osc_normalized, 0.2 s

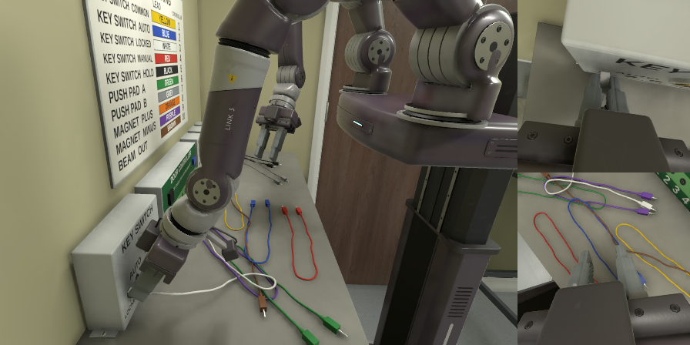R 326 -50 191, 27 50 -82, 87 -50 -2, 31. L 533 287 62, 54 0 -84, 0 -100 0, 11. Base. Camera 359 672 419, -2 -93 -36, -100 1 4

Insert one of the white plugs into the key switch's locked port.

[0.000, 0.000, 0.000, 0.000, 0.000, 0.000, 0.34, -0.015, -0.002, 0.000, 0.000, 0.000, 0.000, 1.00, 0.000, 0.000, 0.000]
